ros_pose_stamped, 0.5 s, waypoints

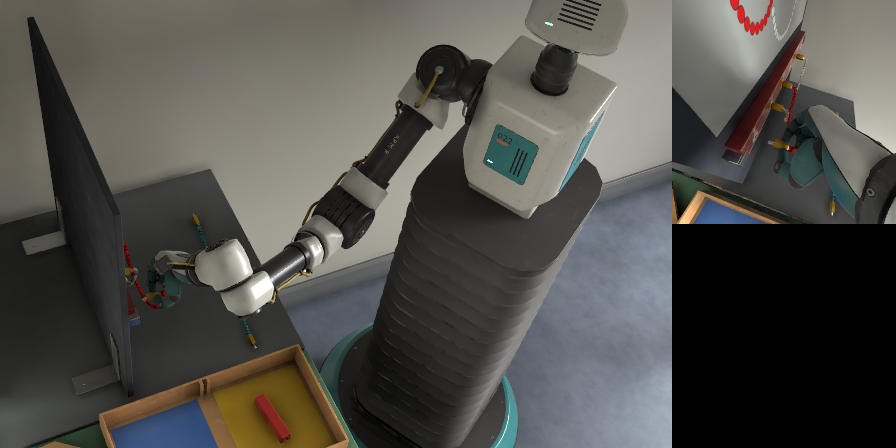R 581 -410 212, 41 -15 -90, -50 -86 -8, 2, tips 17 34 106, 19 57 108, 7 45 62, -10 43 56, -22 41 51. Base. Camera 1317 264 1681, -58 -27 -77, -56 82 13
pose: {position: {x: 0.5813, y: -0.4103, z: 0.2119}, orientation: {x: 0.939, y: -0.262, z: 0.221, w: 0.018}}
gripper: {position: 0.0019}
thumb: {thumb_x: 0.0173, thumb_y: 0.0340, thumb_z: 0.1063}
index: {index_x: 0.0191, index_y: 0.0566, index_z: 0.1084}
middle: {middle_x: 0.0067, middle_y: 0.0451, middle_z: 0.0622}
ring: {ring_x: -0.0098, ring_y: 0.0429, ring_z: 0.0557}
little: {little_x: -0.0217, little_y: 0.0414, little_z: 0.0511}
base: {forward: 0.0000, left: 0.0000, turn_left: 0.000}

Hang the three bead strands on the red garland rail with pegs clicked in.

pose: {position: {x: 0.5933, y: -0.4175, z: 0.2079}, orientation: {x: 0.930, y: -0.289, z: 0.227, w: 0.024}}
gripper: {position: 0.0000}
thumb: {thumb_x: 0.0188, thumb_y: 0.0457, thumb_z: 0.1006}
index: {index_x: 0.0210, index_y: 0.0440, index_z: 0.1006}
middle: {middle_x: 0.0067, middle_y: 0.0452, middle_z: 0.0621}
ring: {ring_x: -0.0099, ring_y: 0.0432, ring_z: 0.0555}
little: {little_x: -0.0209, little_y: 0.0406, little_z: 0.0517}
base: {forward: 0.0000, left: -0.0001, turn_left: 0.000}
